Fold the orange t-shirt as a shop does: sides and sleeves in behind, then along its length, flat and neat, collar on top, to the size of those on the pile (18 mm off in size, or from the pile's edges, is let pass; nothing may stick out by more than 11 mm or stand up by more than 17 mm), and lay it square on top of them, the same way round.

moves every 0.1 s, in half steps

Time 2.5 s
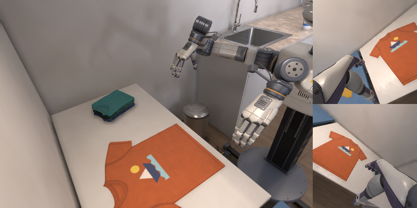C536 R528611472500600500416500446096t515488623i521606624m504606625r487607622l472604602e567611549 L565615367500600500584500554096t515512623i521394624m504394625r487393622l472396602e652601341

hold
R500500500500506500500
R498498502500514500500
R496498502500522500500
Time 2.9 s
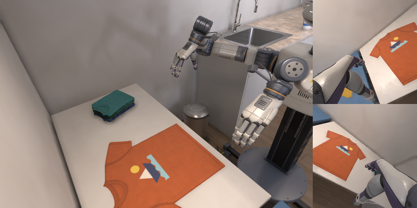C536 R528611472500600500413500452096t515488623i521606624m504606625r487607622l472604602e567611549 L565615367500600500584500554096t515512623i521394624m504394625r487393622l472396602e652601341

R496498502500528500500
R496498502500532500500
R496498504500534500500
R494496504500536500500
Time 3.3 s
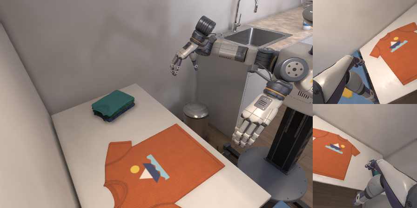C536 R527610473500600500404500473096t515488623i521606624m504606625r487607622l472604602e566610546 L565615367500600500584500554096t515512623i521394624m504394625r487393622l472396602e652601341

R494496504500538500500
R494498504500538500500e495480488
R494498504500538500500e497472488
R496496504500536500500e497470486
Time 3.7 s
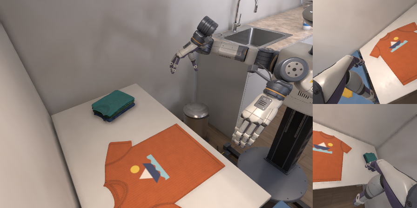C536 R526610473500600499400500500096t515488623i521606624m504606625r487607622l472604602e564606543 L565615367500600500584500554096t515512623i521394624m504394625r487393622l472396602e652601341

R496496502502532500500e497474488
R494498502502528500500e500474490
R496498502500524500500e502474494
R498498502500518500500
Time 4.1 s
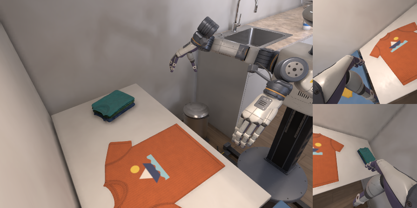C536 R525609474500600500402500519096t515488623i521606624m504606625r487607622l472604602e564601541 L565615367500600500584500554096t515512623i521394624m504394625r487393622l472396602e652601341

hold
hold
hold
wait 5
B500497502
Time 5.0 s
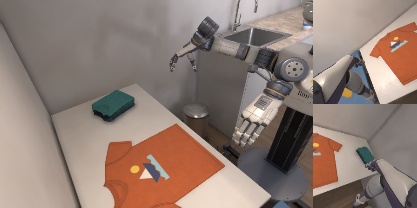C536 R525609474500600500402500521096t515488623i521606624m504606625r487607622l472604602e564600541 L565615367500600500584500554096t515512623i521394624m504394625r487393622l472396602e652601341

B500487507
B500473514
B500459522
B499448528
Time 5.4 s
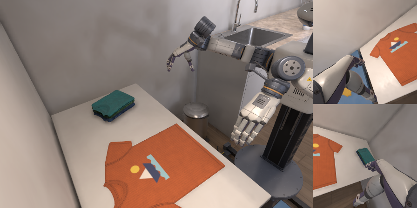C536 R520609476500600500402500518096t515488623i521606624m504606625r487607622l472604602e556600544 L564615370500600500582500557096t515512623i521394624m504394625r487393622l472396602e651601348

B498441533
B496438534
R500500500 B495437535
B494440533
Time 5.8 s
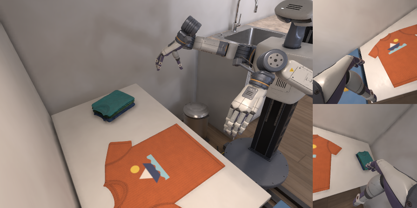C536 R507609482500600500400500508096t515488623i521606624m504606625r487607622l472604602e536600553 L561615381500600500576500565096t515512623i521394624m504394625r487393622l472396602e650601368

B493448529
B493460523
B495472516
B497485509
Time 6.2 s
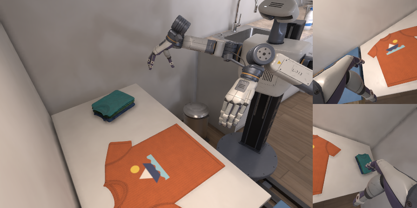C536 R497609487500600500400500501096t515488623i521606624m504606625r487607622l472604602e522600560 L559615391500600500571500570096t515512623i521394624m504394625r487393622l472396602e649601383

hold
hold
hold
hold
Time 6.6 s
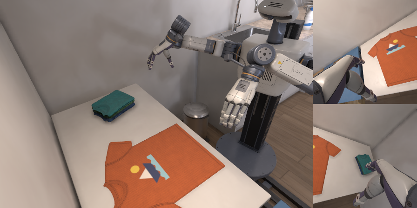C536 R498609487500600500400500500096t515488623i521606624m504606625r487607622l472604602e522600560 L559615390500600500571500570096t515512623i521394624m504394625r487393622l472396602e649601383

hold
hold
hold
hold
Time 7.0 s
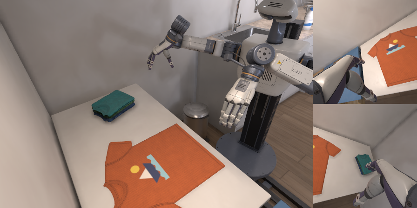C536 R497609487500600500400500500096t515488623i521606624m504606625r487607622l472604602e522600560 L559615390500600500571500570096t515512623i521394624m504394625r487393622l472396602e649601383

hold
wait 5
R500502498
R502504496498498496500
R506510490496498492500
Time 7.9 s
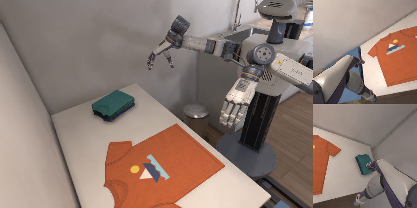C536 R498609486501600500400501500096t515488623i521606624m504606625r487607622l472604602e522600560 L559615390500600500571500570096t515512623i521394624m504394625r487393622l472396602e649601383

R507516486492498490500
R511520479489496486500
R513524475487496481500e500504504
R517526469483496477500e500506506
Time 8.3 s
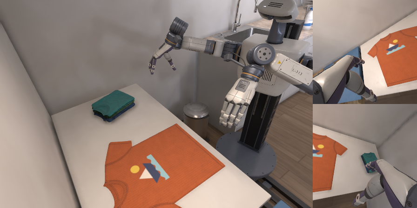C536 R500613482511599493401511497096t515488623i521606624m504606625r487607622l472604602e521602560 L559615390500600500571500570096t515512623i521394624m504394625r487393622l472396602e649601383

R522528465479496473500e500508506
R528528463476496467500e500510506
R532528458474500463500e500510506
R538524454472502459500e498516502
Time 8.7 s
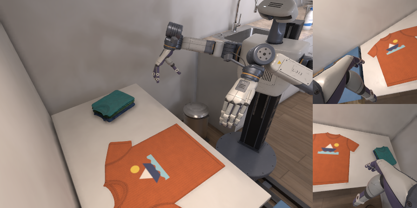C536 R507619474533592478406532492096t515488623i521606624m504606625r487607622l472604602e521604561 L559615390500600500571500570096t515512623i521394624m504394625r487393622l472396602e649601383

R542520452470504453500e498516502
R544510452468506447500e500514508
R542502450465512442500e500516508
R540490450465516436500e500522510
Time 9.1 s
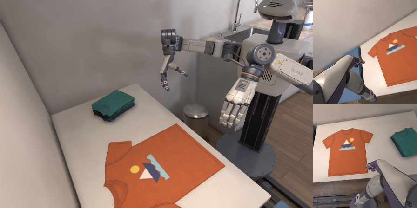C536 R517620463561567458422561485096t515488623i521606624m504606625r487607622l472604602e521607562 L559615390500600500571500570096t515512623i521394624m504394625r487393622l472396602e649601383

R534480450465520430500e500520508
R522466453465524426500e500520508
R508454454464530422500e503522514
R492446458466534415500e503520512
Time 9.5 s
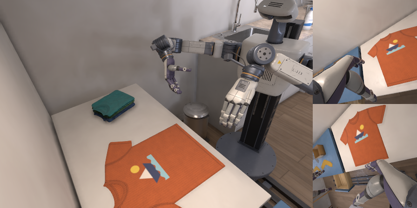C536 R522612452574516435460589477096t515488623i521606624m504606625r487607622l472604602e521611564 L559615390500600500571500570096t515512623i521394624m504394625r487393622l472396602e649601383

R468442465470538409500e505520516
R445442473472542405500e503522512
R419446480473544401500e503524514
R401452491473544399500e503518516
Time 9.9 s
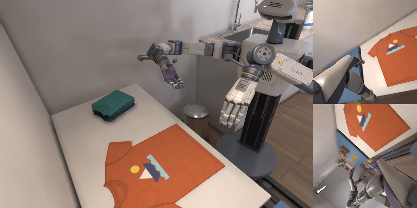C536 R511598445544460419513592462096t515488623i521606624m504606625r487607622l472604602e522615566 L559615390500600500571500570096t515512623i521394624m504394625r487393622l472396602e649601383

R400454499473542401500e505516514
R418450504472536405500e505516514
R440448507472528409500e505516512
R454458508474524411500e505514512
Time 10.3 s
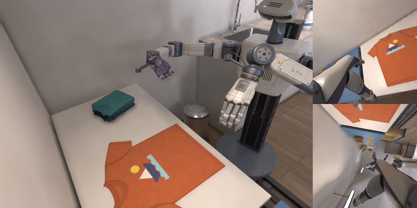C536 R491587445485435426554558439096t515488623i521606624m504606625r487607622l472604602e523618569 L559615390500600500571500570096t515512623i521394624m504394625r487393622l472396602e649601383

R456476510480522409500e505510512
R456500510486518409500e505508512
R460524510492516410500e504510510
R470544507498514410500e504510510
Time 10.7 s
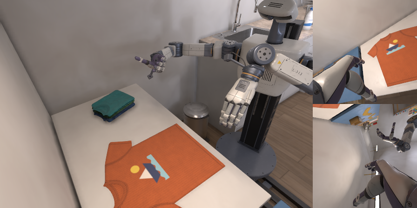C536 R480587447437454437567510426096t515488623i521606624m504606625r487607622l472604602e524620571 L559615390500600500571500570096t515512623i521394624m504394625r487393622l472396602e649601383

R480554507504512412500
R484540507508516424500e502502504
R482500511514520449500e496494490
R483466515519520475500e493480486
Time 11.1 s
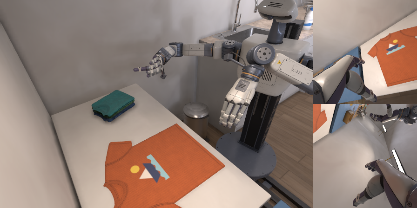C536 R476595449417497445555482418096t515488623i521606624m504606625r487607622l472604602e524621572 L559615390500600500571500570096t515512623i521394624m504394625r487393622l472396602e649601383

R487444521521520487500e493474486
R495452522523516487500e491476482
R493486526527512477500e495482484
R481538531528510457500
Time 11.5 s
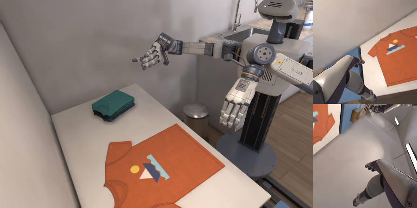C536 R474588454412515456543490410096t515488623i521606624m504606625r487607622l472604602e522616568 L559615390500600500571500570096t515512623i521394624m504394625r487393622l472396602e649601383

R472588537529512437500
R474616541527512427500
R486616543525512427500
R502604544523510431500
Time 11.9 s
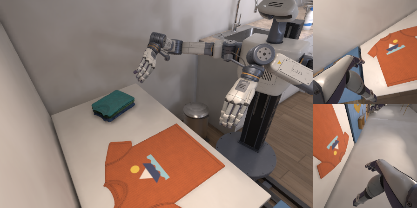C536 R470610463428562470532490406096t515488623i521606624m504606625r487607622l472604602e522616568 L559615390500600500571500570096t515512623i521394624m504394625r487393622l472396602e649601383

R514586541521508437500
R520572541519504441500
R524558535516502449500
R523546531514502455500
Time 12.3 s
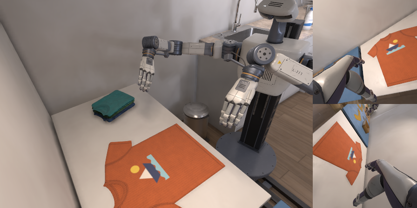C536 R474627472459589482525492403096t515488623i521606624m504606625r487607622l472604602e522617568 L559615390500600500571500570096t515512623i521394624m504394625r487393622l472396602e649601383

R523534527512502463500
R521524523511500469500
R517518519507500476500
R513512513505500482500
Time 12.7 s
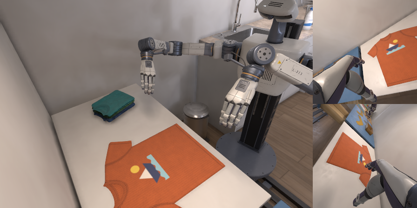C536 R480633477480597489523494403096t515488623i521606624m504606625r487607622l472604602e522618568 L559615390500600500571500570096t515512623i521394624m504394625r487393622l472396602e649601383

R508508510503500488500
hold
hold
hold
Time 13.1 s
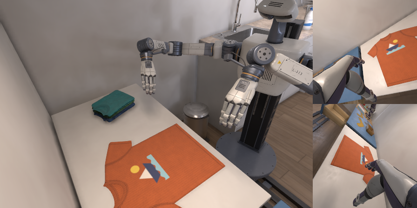C536 R481634478485598491522494403096t515488623i521606624m504606625r487607622l472604602e522618568 L559615390500600500571500570096t515512623i521394624m504394625r487393622l472396602e649601383

L492506510t500496501i500502501m500501500r500502500l500501501
L485512523500502500500t500488503i500506502m500504500r500505500l500503502
L478518533t500495501i500503501m500502500r500504500
L476520539500504500500t500482503i500510502m500508500r500504500l500503502
